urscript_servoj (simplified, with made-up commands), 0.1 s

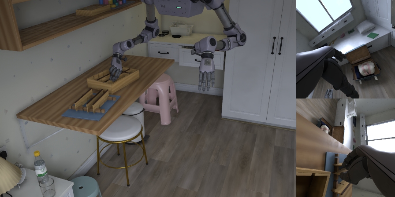R joints -28 15 118 36 -44 -84, 363 -288 997, 56 -26 -79, 38 92 -3, 16, tips 15 31 124, 22 62 125, 5 62 125, -11 40 66, -27 37 60. L joints -34 20 134 -10 -69 49, 306 367 1100, 7 -2 -100, -86 -51 -5, 96, tips 15 12 123, 26 -105 124, 5 -106 125, -16 -106 122, -40 -102 103. Torso joints 707. Base. Camera 1597 1147 1757, -66 -60 -44, -66 75 -4
right: servoj([-0.4836, 0.2612, 2.0579, 0.6238, -0.7677, -1.4665])
right: rq_move(212)
right: set_thumb([0.015, 0.031, 0.124])
right: set_index([0.022, 0.062, 0.125])
right: set_middle([0.005, 0.062, 0.125])
right: set_ring([-0.011, 0.040, 0.066])
right: set_little([-0.027, 0.037, 0.060])
left: servoj([-0.5977, 0.3549, 2.3461, -0.1819, -1.1957, 0.8634])
left: rq_move(0)
left: set_thumb([0.015, 0.012, 0.123])
left: set_index([0.026, -0.105, 0.124])
left: set_middle([0.005, -0.106, 0.125])
left: set_ring([-0.016, -0.106, 0.122])
left: set_little([-0.040, -0.102, 0.103])
set_torso([0.707])
set_base([0.000, 0.000, 0.0000])

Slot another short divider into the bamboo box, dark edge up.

right: servoj([-0.4012, 0.3188, 2.0169, 0.7895, -0.8705, -1.6194])
right: set_index([0.022, 0.063, 0.126])
right: set_ring([-0.011, 0.040, 0.065])
set_base([0.000, 0.000, 0.0002])
